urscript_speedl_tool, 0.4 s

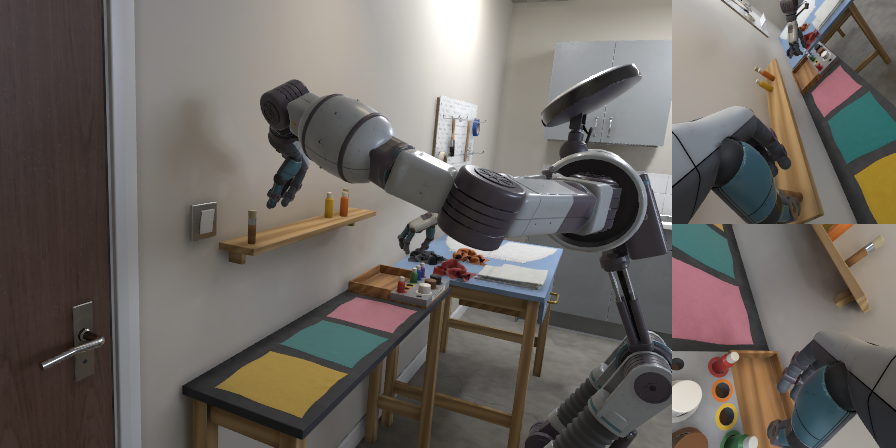R 332 458 1924, -13 94 31, -97 -5 -25, 39, tips 21 29 153, 30 87 154, 6 88 154. L -125 181 1190, -35 93 11, -30 0 -95, 38, tips 21 -28 154, 30 -87 155, 6 -87 155. Base. Camera 1437, 1 19 98, 100 -6 0

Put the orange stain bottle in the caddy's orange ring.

speedl(in_tool([0.042, 0.117, -0.172, -0.18, 0.00, -0.50]), a=5) # right
rq_move(171) # right
set_thumb([0.000, 0.000, 0.000]) # right
set_index([0.000, 0.000, 0.000]) # right
set_middle([0.000, 0.000, 0.000]) # right
speedl(in_tool([0.000, 0.000, 0.000, 0.00, 0.00, 0.00]), a=5) # left
rq_move(173) # left
set_thumb([0.000, 0.000, 0.000]) # left
set_index([0.000, 0.000, 0.000]) # left
set_middle([0.000, 0.000, 0.000]) # left
set_base([0.000, 0.000, 0.000])
